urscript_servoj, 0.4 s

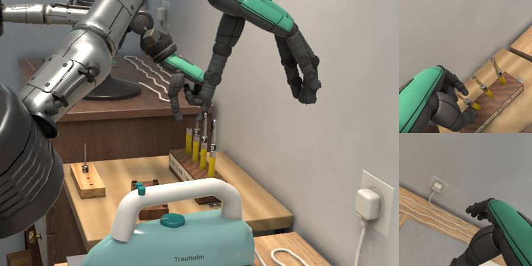R joints 106 36 -58 88 -116 100 -137, 595 -157 1141, 0 0 -100, 100 0 0, 96, tips 15 -12 123, 21 106 124, 4 106 125, -13 107 122, -28 104 102. L joints 122 63 -114 77 105 -51 3, 637 384 951, -2 -10 -99, -99 15 0, 17, tips 15 -25 124, 15 -69 126, 7 -44 72, -10 -41 66, -21 -40 59. Torso joints 193. Base. Camera 369 -830 1311, 22 93 -30, 97 -22 4
servoj([1.8561, 0.6253, -1.0142, 1.5333, -2.0235, 1.7466, -2.3992]) # right
rq_move(0) # right
set_thumb([0.015, -0.012, 0.123]) # right
set_index([0.021, 0.106, 0.124]) # right
set_middle([0.004, 0.106, 0.125]) # right
set_ring([-0.013, 0.107, 0.122]) # right
set_little([-0.028, 0.104, 0.102]) # right
servoj([2.1364, 1.1050, -1.9938, 1.3381, 1.8261, -0.8821, 0.0529]) # left
rq_move(211) # left
set_thumb([0.015, -0.025, 0.124]) # left
set_index([0.015, -0.069, 0.126]) # left
set_middle([0.007, -0.044, 0.072]) # left
set_ring([-0.010, -0.041, 0.066]) # left
set_little([-0.021, -0.040, 0.059]) # left
set_torso([0.193])
set_base([0.000, 0.000, 0.0000])

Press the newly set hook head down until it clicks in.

servoj([1.8591, 0.6142, -1.0186, 1.5171, -2.0272, 1.7442, -2.4039]) # right
servoj([2.0889, 1.0779, -1.9910, 1.2862, 1.8601, -0.8837, 0.0194]) # left
set_middle([0.006, -0.044, 0.074]) # left
set_ring([-0.010, -0.040, 0.066]) # left
set_little([-0.021, -0.039, 0.059]) # left
set_torso([0.192])
set_base([0.000, 0.000, 0.0001])
